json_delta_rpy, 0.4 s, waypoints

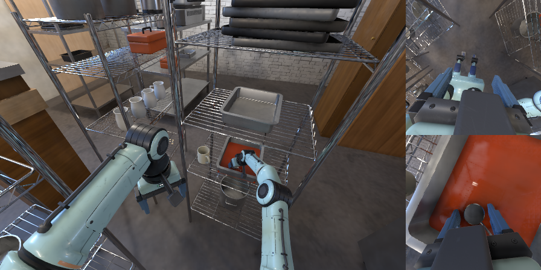R 546 -526 28, 47 -11 -88, -23 -97 0, 65. L 294 -47 404, 0 0 -100, 0 -100 0, 94. Camera 32 -38 841, 69 -34 -64, -45 -90 0

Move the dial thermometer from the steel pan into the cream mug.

{"right": {"position": {"x": 2.3, "y": -0.1, "z": -6.4}, "rotation": {"roll": -0.1, "pitch": -0.1, "yaw": 0.0}}, "left": {"position": {"x": 0.0, "y": 0.1, "z": 0.0}}}
